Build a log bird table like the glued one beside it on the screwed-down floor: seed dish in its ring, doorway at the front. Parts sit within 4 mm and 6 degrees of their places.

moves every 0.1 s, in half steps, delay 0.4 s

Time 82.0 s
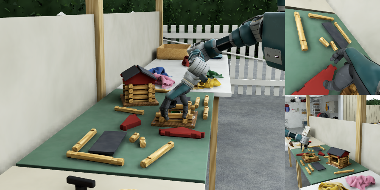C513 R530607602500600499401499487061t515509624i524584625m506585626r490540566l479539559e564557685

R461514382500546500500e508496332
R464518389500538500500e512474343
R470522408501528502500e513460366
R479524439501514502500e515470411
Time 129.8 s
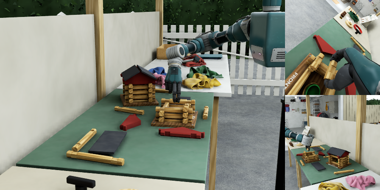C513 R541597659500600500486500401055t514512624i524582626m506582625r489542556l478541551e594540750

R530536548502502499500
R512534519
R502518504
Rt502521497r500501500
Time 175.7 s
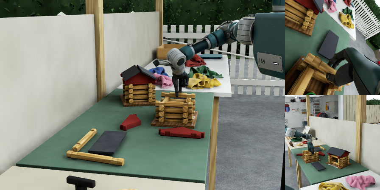C513 R541601690504600501524498597017t516529625i525560626m507562625r490543556l478542551e608526692

hold
R501500502500498500500
R501504504499494498500
R501508504497494500500
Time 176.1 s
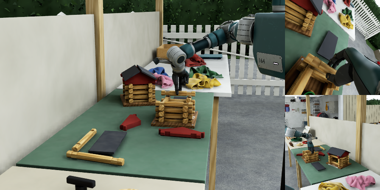C513 R542599690504600501524498597017t516529625i525560626m507561625r490543556l478542551e608526692

R501510502497496500500
R503510500
R502510499
R500510497
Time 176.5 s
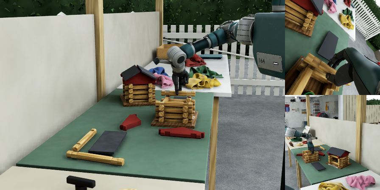C513 R541600691505600500521499598017t516529625i525560626m507561625r490543556l478542551e609526692

R500510497
R500512497
hold
R499498498
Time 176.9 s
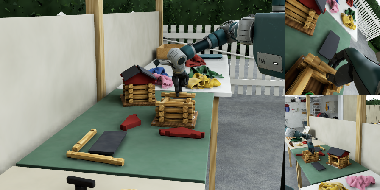C513 R542602691505600499521500598017t516529625i525560626m507561625r490543556l478542551e609526692

hold
hold
hold
hold
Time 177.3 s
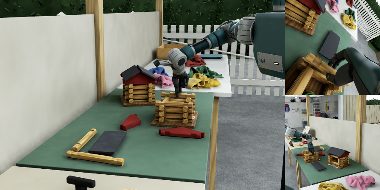C513 R542602691505600500521499598017t516529625i525560626m507561625r490543556l478542551e609526692

hold
hold
hold
R502490496
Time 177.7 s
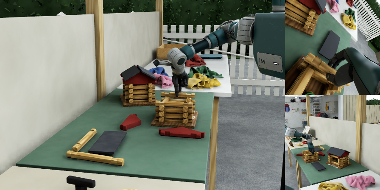C513 R541602691505600499521500598017t516529625i525560626m507561625r490543556l478542551e609526692

R502482496500498500500
R502484496
hold
hold
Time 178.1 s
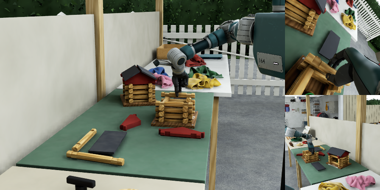C513 R541602691505600499521500598017t516529625i525560626m507561625r490543556l478542551e609526692

hold
R499500496498502501500
R500502493494502502500
R499506491494502502500t501522493m499493497
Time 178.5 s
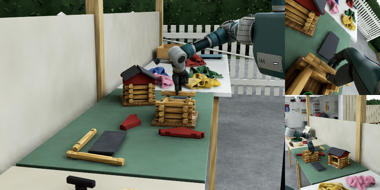C513 R542599691505600499520500598017t516529625i525560626m507561625r490543556l478542551e610526692

R500508493494502502500
R500510493
R502510496
R500512497
R502512499
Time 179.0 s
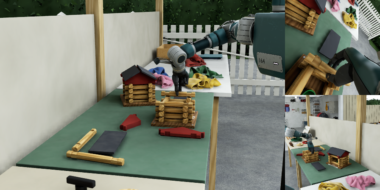C513 R541601689504600495521504598017t516529625i525560626m506561625r490543556l478542551e610526692

R500510497
hold
hold
R502502499t502516495i498491497m500494498
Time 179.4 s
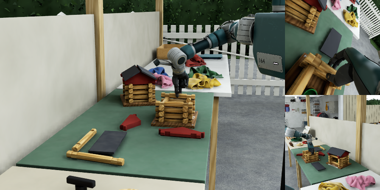C513 R541603689504600495521504598017t515529625i525560626m506561625r490543556l478542551e609526692

Rt501506499i499497499m500498499
Rt500499500i500501500m500501500
R500502497t500499500i500502500
Rt500499500i500502500m500502500
Rt500498500i500502500m500503500
Rt500495500i500506500m500506500r500499501l500499501
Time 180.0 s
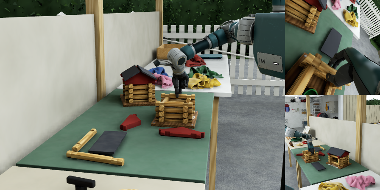C513 R541603689504600495521504598019t515528625i524561626m506562625r490543556l478542551e609526692

R500494497t500494499i500509499m500507500r500499502
R500482500t500498499i499507499r500498506l501498505
R498464497i499503500r500499504l501499503
R487440482500492500500t500501500r500499506l501498504e507504500
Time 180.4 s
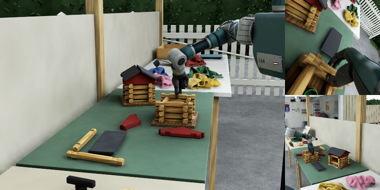C513 R541603689504600495521504598025t515525625i525565626m506566625r490543556l478542551e609526692

R472426458500482500500r500499505l501499504e490504500
R453440425498466501500e463500500
R437466397498452501500e436496500
R429490383498442501500r500500501l500500501
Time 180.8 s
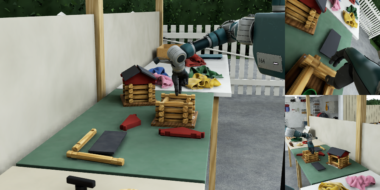C513 R540597688504600495519504598033t515522624i524571626m506571625r490541562l478539555e610526692

R430506380498438501500
R433516381498432501500
R435520381498428504500
R435520381498424504500
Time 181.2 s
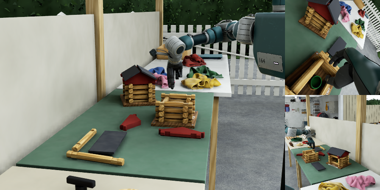C513 R529588670505600496489505599033t515523624i524571626m506571625r490540566l479539559e599525692

R437522383497424502500
R436520386497422502500
R437520387498422504500
R439518389498422504500
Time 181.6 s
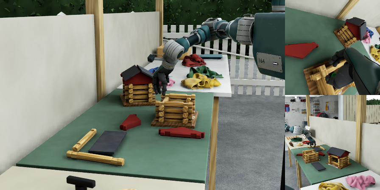C513 R515592646505600498443505582033t515523624i524571626m506571625r490540566l479539559e581523688

R440520390497422502500e436494467
R438518392495420504500e436492463
R438518392496420505500
R437518390496422505500
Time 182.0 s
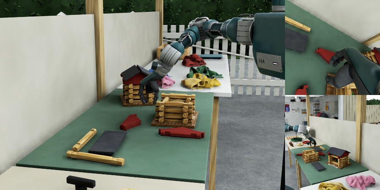C513 R502596623505600500409505540033t515523624i524571626m506571625r490540566l479539559e565522682

R436520388496422505500
R433520388496424505500
R433518388496426505500
R437516397498434504500e428490412
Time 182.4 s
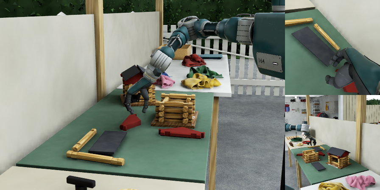C513 R490601601504600501401504486033t515523624i524571626m506571625r490540566l479539559e551521672

R442514406498442504500e437494410
R441514409498448504500e447522410
R439516406498450504500e458562412
R438520402498450504500e468592405
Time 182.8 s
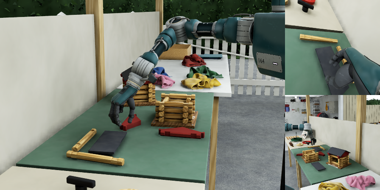C513 R477605578503600502421503438033t515523624i524571626m506571625r490540566l479539559e536520656

R444528403498454504500
R455536414500462503500
R471534440500478503500
R485528469
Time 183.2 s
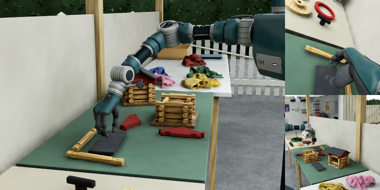C513 R465608558501600501449502414033t515523624i524571626m506571625r490540566l479539559e526530637

R496516491
hold
hold
hold
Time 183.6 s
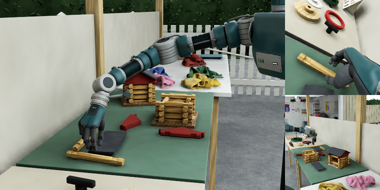C513 R458615545501600500465500406033t515523624i524571626m506571625r490540566l479539559e524542618

hold
hold
hold
R504496499
hold
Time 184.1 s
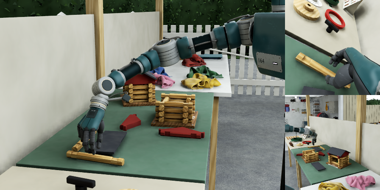C513 R457616545500600500465500406033t515523624i524571626m506571625r490540566l479539559e524542618

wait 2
R507516500500498500500
R507534500501496502500
R507544500
R504538499
R506524501
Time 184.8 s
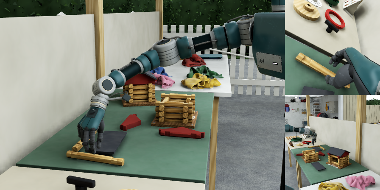C513 R457616545500600500465500406033t515523624i524571626m506571625r490540566l479539559e524543618

R504508499500500500500
hold
hold
Rt500502500i500496499m500498500
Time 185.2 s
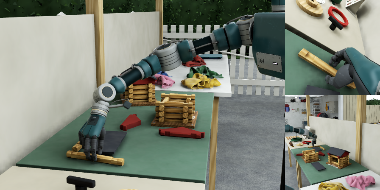C513 R458624545500600500467500406033t515523624i524571626m506571625r490540566l479539559e525548615

Rt500504500i500493499m500496500
Ri500494500
Rt500504500i500496500m500496500
Rt500503500i500496500m500496500
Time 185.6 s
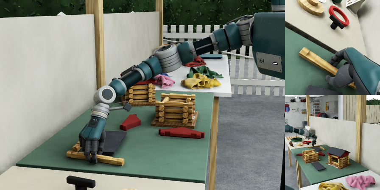C513 R458625545500600500467500406032t515523624i524570626m506570625r490540566l479539559e525548615

Rt500503500i500495500m500496500
Rt500504500i500498500m500496500
Rt500499500i500501500m500496500
Rt500501500i500499500m500501500
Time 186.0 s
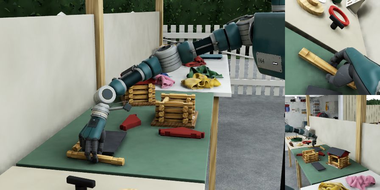C513 R458625545500600500467500406022t515528624i524563625m506565625r490540566l479539559e525548615

Rt500508498i499494499m500498499r500500499
Rt501517495i499491497m500495497r500500497l501501498
Rt502521493i498489496m500491496
Rr500500497l501501497
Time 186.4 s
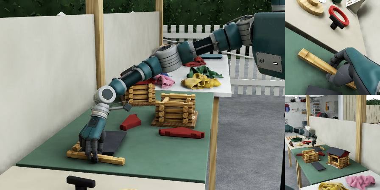C513 R458625545500600500467500406021t515527625i524563626m506562625r490540566l479539559e525548615

Rt502519494r500500497
R504494499m499491497l500500498
R504480499r500500497l500500498
R505462504
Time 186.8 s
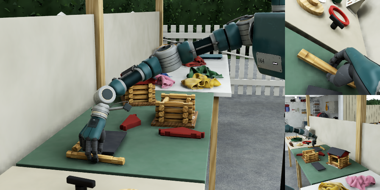C513 R458625545500600500467500406017t515530624i523561625m507562624r490540563l479540557e525548615

R518448531500504500500r500501497l500501498e496460560
R536446563500510500500e506446600
R552450595500520500500r500501498l500501498e518440626
R562458606499526498500e536440630
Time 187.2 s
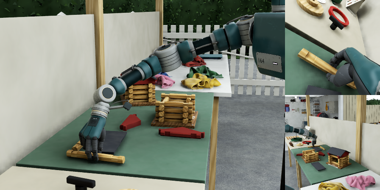C513 R458621545500600500467500406017t515530624i523561625m506562625r490540560l479540554e525546617

R567464609499532498500
R568466609499536498500r500501499l500501499
R568470609499540498500
R567472612499542498500
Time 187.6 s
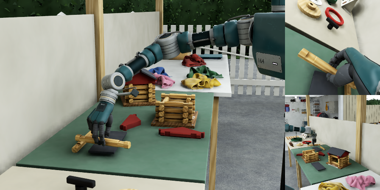C513 R467612562500600501455500410017t515530624i523561625m506562625r490541557l478541552e528533641

R567472612500542497500
R565470613500544497500
R564470612500546497500
R564472612502546499500
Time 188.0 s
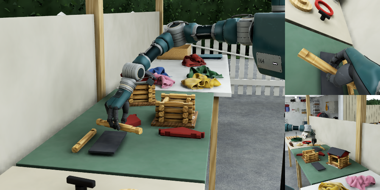C513 R479606585499600500433499426017t515530624i523561625m506562625r490542556l478542551e542525664

R564472612502546499500
R564472612502546499500
R563472613502544499500
R563472613500544500500e628496533
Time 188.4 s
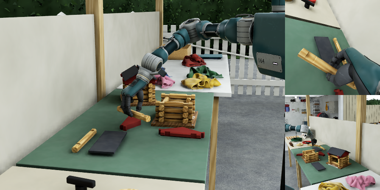C513 R492600609500600500413500451017t515530624i523561625m506562625r490542556l478542551e564523681

R563470613500542500500e628500523
R564472614502540499500e627502514
R564474614502538499500e622496505
R563480613502534499500e616496497
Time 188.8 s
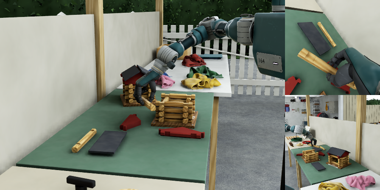C513 R504595633500600500402500481017t515530624i523561625m506562625r490542556l478542551e588521690

R559494608502530499500
R552510595502524499500
R534526564500514500500
R517534530
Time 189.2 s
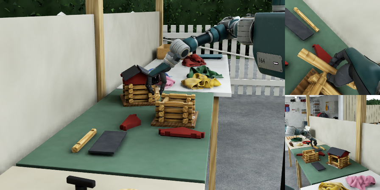C513 R517590656500600500400500508017t515530624i523561625m506562625r490542556l478542551e614521692

R503526508
hold
hold
hold
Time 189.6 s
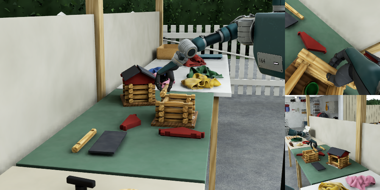C513 R524594671500600500402500519017t515530624i523561625m506562625r490542556l478542551e625520690

hold
hold
hold
R498500497
hold
